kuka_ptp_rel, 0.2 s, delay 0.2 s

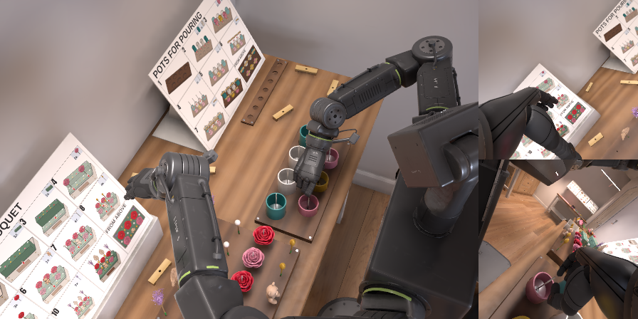R joints 62 82 -76 137 109 -48 -50, 314 -173 884, 1 14 -99, 0 99 14, 6, tips 14 26 91, 15 52 92, 5 36 62, -8 34 55, -18 33 50. L joints 139 35 -120 101 100 -61 52, 541 118 1132, 0 0 -100, -99 17 0, 81, tips 13 10 103, 18 -89 104, 3 -90 105, -11 -90 102, -24 -88 86. Torso joints 657. Base. Camera 148 532 1993, 27 -53 -81, -91 -41 -4

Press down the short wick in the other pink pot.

R: PTP_REL {A1 -0.98, A2 -0.19, A3 -0.58, A4 -0.57, A5 -0.26, A6 1.02, A7 -0.50}
R: GRIP(6.0)
